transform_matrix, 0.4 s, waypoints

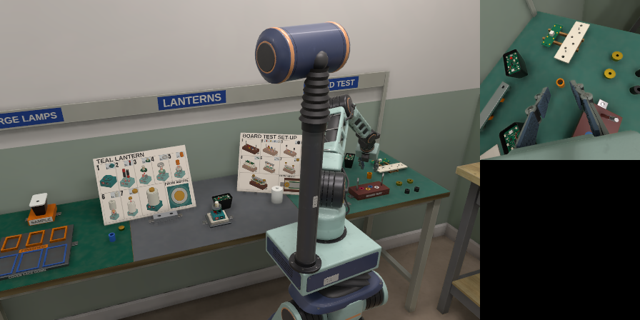R 499 -620 81, 33 -48 -81, -82 -58 0, 50. Base. Camera -757 617 907, 83 -36 -42, -41 -91 -2
matrix: 0.470 -0.817 0.335 0.499 -0.663 -0.577 -0.477 -0.620 0.583 0.002 -0.813 0.081; gripper: 0.050
base: 0.000 0.000 0.000

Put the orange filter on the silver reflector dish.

matrix: 0.469 -0.817 0.335 0.506 -0.663 -0.576 -0.478 -0.629 0.584 0.002 -0.812 0.070; gripper: 0.039
